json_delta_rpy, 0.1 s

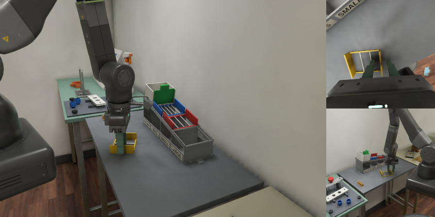R 380 -67 25, 0 0 -100, -67 -74 0, 36. Base. Camera 44 -622 381, 64 69 -34, 74 -67 1

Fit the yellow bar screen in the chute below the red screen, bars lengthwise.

{"arm": {"grip": 0.00}}
